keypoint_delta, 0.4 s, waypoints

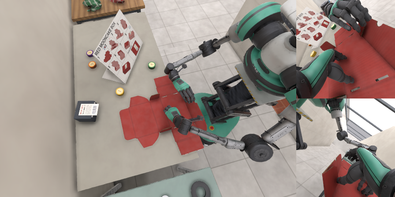R 228 790 355, 35 73 -59, 36 -68 -64, 78, tips 16 0 124, 21 93 126, 4 93 125, -13 93 122, -27 92 108. L 132 840 245, -2 100 1, 31 1 -95, 76, tips 15 -4 127, 21 -91 128, 4 -99 126, -12 -101 122, -28 -99 105. Base. Camera 1639, -3 91 41, 100 3 0

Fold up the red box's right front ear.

R477452498480518535492514493t500489499i500510499m500511500r500510500l499511495 L501496497508501484496499520t500513497i500488497m500496499r500498500l500497499 B500500500
